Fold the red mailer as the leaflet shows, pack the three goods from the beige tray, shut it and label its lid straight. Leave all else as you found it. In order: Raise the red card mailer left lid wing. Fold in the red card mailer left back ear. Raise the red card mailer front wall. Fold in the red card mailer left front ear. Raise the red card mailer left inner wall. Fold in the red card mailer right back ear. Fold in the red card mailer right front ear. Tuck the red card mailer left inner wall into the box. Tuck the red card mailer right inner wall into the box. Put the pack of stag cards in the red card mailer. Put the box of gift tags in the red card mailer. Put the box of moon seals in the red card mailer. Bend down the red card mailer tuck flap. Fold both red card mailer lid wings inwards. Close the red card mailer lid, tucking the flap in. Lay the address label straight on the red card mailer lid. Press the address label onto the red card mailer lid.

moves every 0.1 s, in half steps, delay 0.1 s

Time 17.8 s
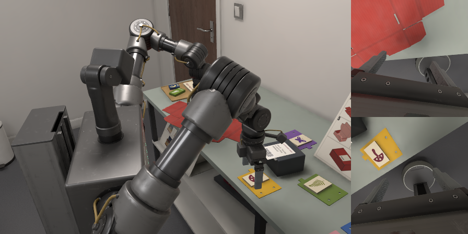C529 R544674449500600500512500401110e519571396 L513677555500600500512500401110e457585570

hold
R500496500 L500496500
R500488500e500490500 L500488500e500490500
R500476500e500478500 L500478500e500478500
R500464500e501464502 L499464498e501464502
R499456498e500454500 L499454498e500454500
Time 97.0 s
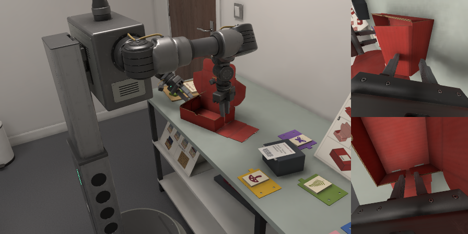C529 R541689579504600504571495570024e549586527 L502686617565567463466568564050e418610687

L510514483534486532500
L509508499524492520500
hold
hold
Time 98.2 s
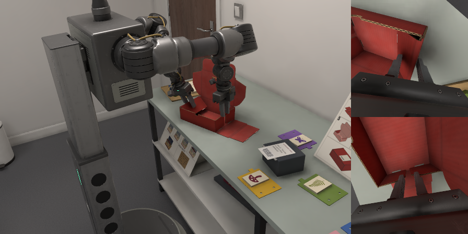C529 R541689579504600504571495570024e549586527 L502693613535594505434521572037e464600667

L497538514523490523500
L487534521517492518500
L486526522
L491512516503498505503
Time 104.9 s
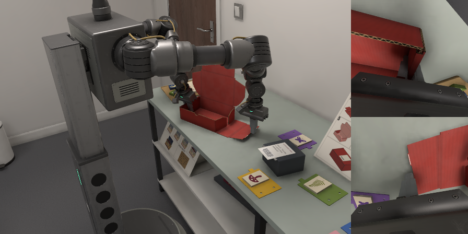C529 R569700552500600500428500569000e556592506 L500701616520596521428500569009e477602652

R503512501
hold
R501502502
hold
R499502503
R494502509
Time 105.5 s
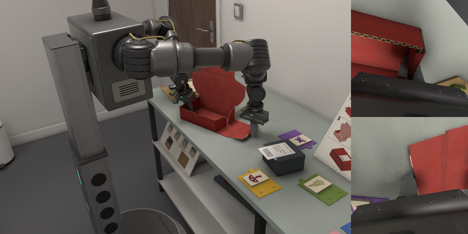C529 R569703551500600500428500569000e556595506 L500701616520596521428500569009e477602652

R489496512
R489486512
R489474512
R486466515
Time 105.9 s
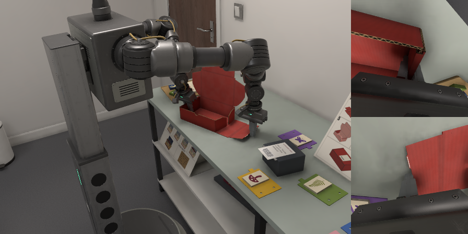C529 R568702553500600500428500569000e556594506 L500701616520596521428500569009e477602652

R480452524
R473436531
R459428540515498504500
R447432543542496512500e519468414
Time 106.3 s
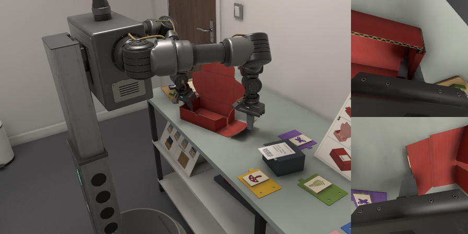C529 R565694556500600500428500569000e556588507 L500701616520596521428500569009e477602652

R444446546568492519500
R454466543582488524500
R470482535571488519500
R487492521
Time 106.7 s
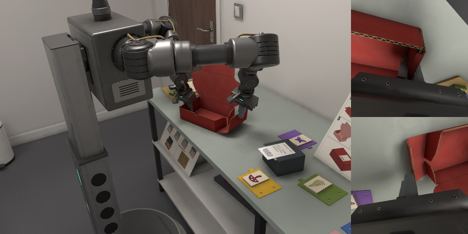C529 R555683564491594534426471561000e559587487 L501701616520596521428500570009e477602652

R495496511517498503500
hold
hold
R501504502501500502540
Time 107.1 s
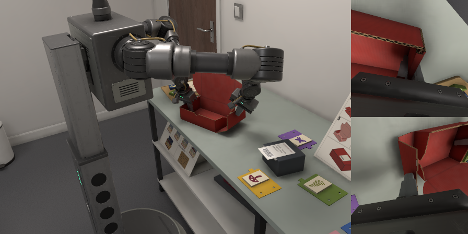C529 R553682566486586550426457553000e559592477 L501701616520596521428500569009e477602652

R501504502501500502540
R501502502501500502540
R501502502498500501540
R500504500498500501530
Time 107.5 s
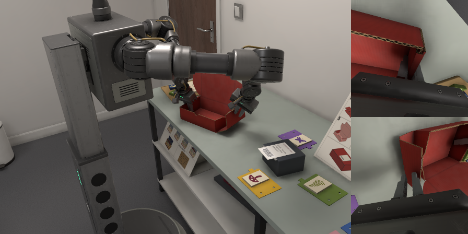C529 R554682566486585551427457552020e559592477 L501701616520596521428500569009e477602652

hold
R498504501501498502500
R488510518519490521500
R475516539540480545500
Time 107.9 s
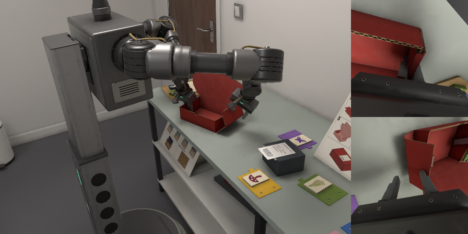C529 R554682566485585551427456552050e559592477 L501701616520596521428500570009e477602652

R456518557544480547500
R443512568531486532500
R436514558509496506500
R440522533490504490500
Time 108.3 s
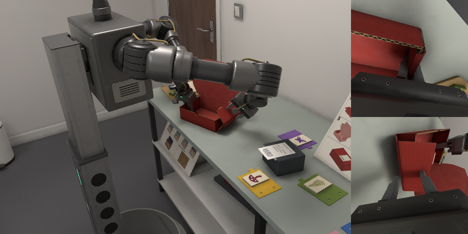C529 R547684574460565565436430532050e557604478 L501701616520596522428499569009e477602652

R457526515475512474500e505482533
R476524507465516466500e509462552
R492514506471512469500
R499508503483506482500
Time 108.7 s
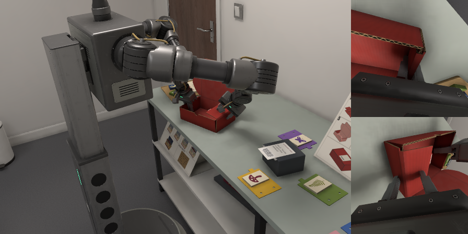C529 R538687579473576559431442543051e557603484 L501701616520596521428500569009e477602652

hold
hold
hold
R502516503485506486487
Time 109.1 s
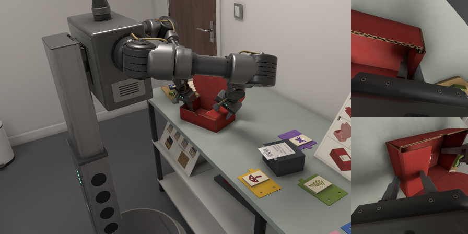C529 R537688580480582554428451548051e557600488 L501701616520596521428500569009e477602652

R500526507471512471500
R500532510462516463500
R501534509464516464500
R500540507470514470500
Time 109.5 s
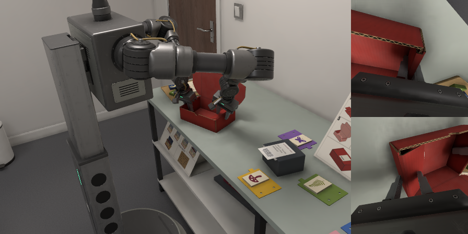C529 R537691580496590543425469559038e557598498 L501701616520596521428500569009e477602652

R502542506473510475500
R511542498478508479500
R518536488484506484500
R519524485490506490500
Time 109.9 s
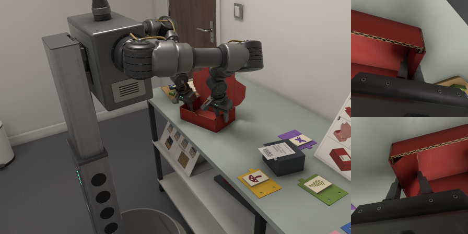C529 R538697580516595526427494568038e552598516 L501701616520596521428500569009e477602652

R513512491
R505504497
hold
R503502501
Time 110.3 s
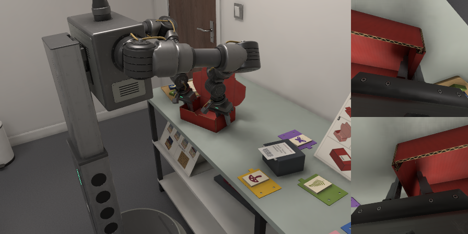C529 R540699578521595521428500570038e551599519 L501701616520596521428500569009e477602652

R503502501498500501469
hold
hold
hold
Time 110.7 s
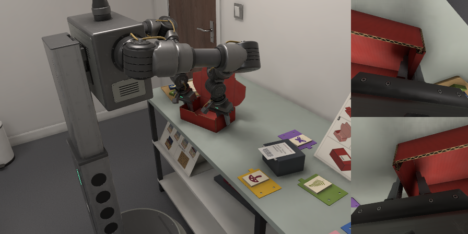C529 R540700578520596521428500570025e551599519 L501701616520596521428500569009e477602652

hold
hold
R498506504
R498514504500500500497
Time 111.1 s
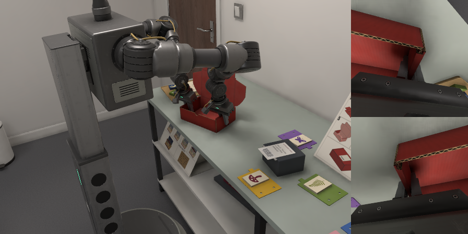C529 R541700578520596521428500570009e551599518 L501701616520596521428500569009e477602652

R498522504
R498532504
R498536504
hold
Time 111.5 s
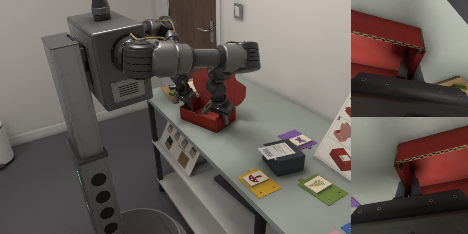C529 R541700578521596521428500570009e551599518 L501701616520596521428500569009e477602652

R498530504
R496520505
R496514505
hold
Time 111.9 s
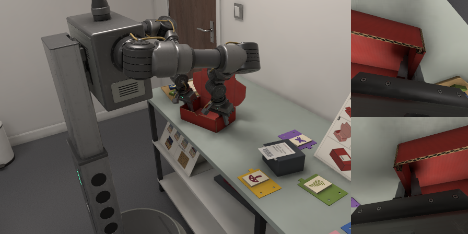C529 R541700578521595521428500570009e551600518 L501701616520596521428500569009e477602652

R496514505
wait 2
R498514504
R498516504
R498526504
R497536502
R497538502
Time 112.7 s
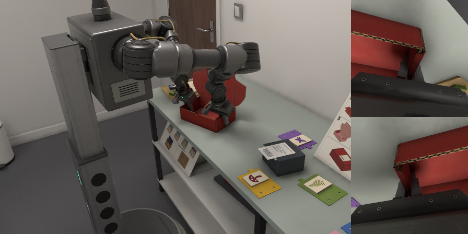C529 R541700578521595521428500570008e551600518 L501701616520596521428500569009e477602652

hold
R498528504
R496518505
R496516505
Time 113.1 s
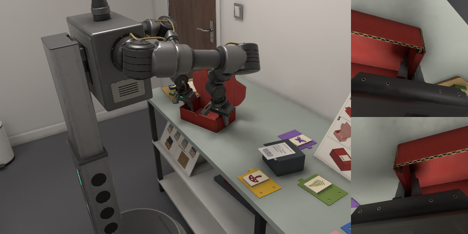C529 R541701578522595522428500570009e551601518 L501701616520596521428500569009e477602652

hold
hold
R497512502
hold
R497524502e494510509
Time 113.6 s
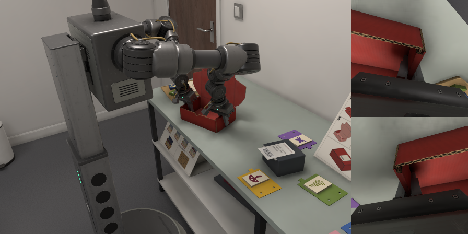C529 R541701578522595522428500570008e551601518 L501701616520596521428500569009e477602652

R497536502e492516510
R497538502
R497536502
R497526502
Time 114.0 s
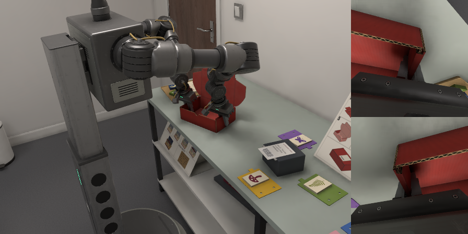C529 R541701578522595522428500570009e551600518 L501701616520596521428500569009e477602652

R497518502
R495516503
hold
R497516502
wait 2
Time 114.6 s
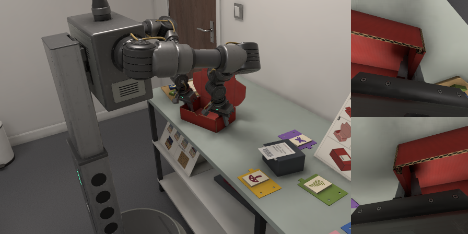C529 R541701578522595522428500570008e551600518 L501701616520596521428500569009e477602652

R499508503498500501504
R501502502
R502500503498498501500
R505498504500498500500
R512494511509500492500
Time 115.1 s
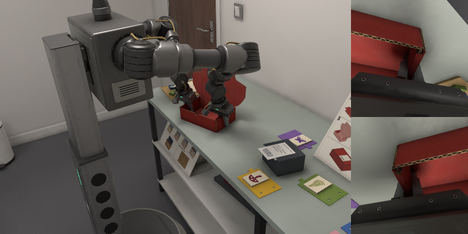C529 R541701578521595522428500569013e551600518 L501701616520596521428500569009e477602652

R522490519518500483500
R528488527523500477500
R532488529521500478500
R525498522516502484500
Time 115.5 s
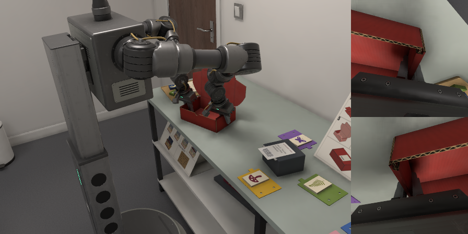C529 R543700581529591530427500569013e552600517 L501701616520596521428500569009e477602652

R516510513
R509522506
R504524502
R504522502
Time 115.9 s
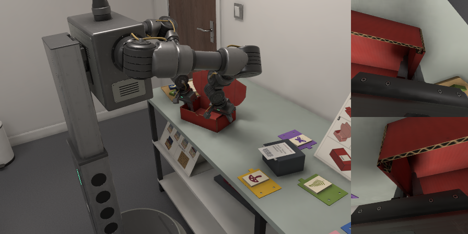C529 R546700584535587536428500569013e551603515 L501701616520596521427500569009e477602652

hold
R504516502502498499500
R505516504
hold
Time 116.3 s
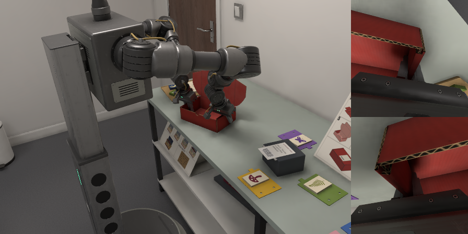C529 R546701584534587535428500570013e551603516 L501701616520596521427500569009e477602652

hold
R505514504503498498494
hold
hold
hold
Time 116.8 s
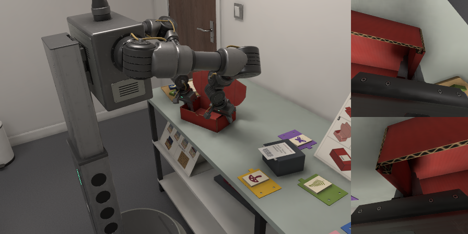C529 R546701584533588535428500570010e551603516 L501701616520596521427500569009e477602652

hold
R503516505
R503518505502500496497
hold
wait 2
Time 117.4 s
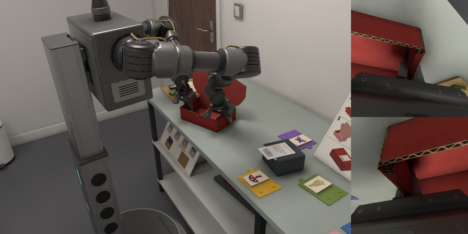C529 R546701584533588534428500569009e551603516 L501701616520596521427500569009e477602652

R503524505
R503530505
R503534505
R503540505
hold
R503538505
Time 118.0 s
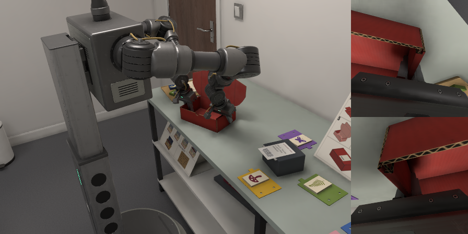C529 R546701584533588534428500569009e551603516 L501701616520596521427500569009e477602652

R503528505
R503516505
R503514505
hold
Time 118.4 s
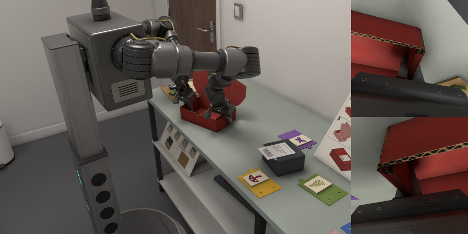C529 R546701584534588534428500569009e551603516 L501701616520596521427500569009e477602652

R505514504
hold
hold
R502502503500500500500 L502502503500500500500
hold
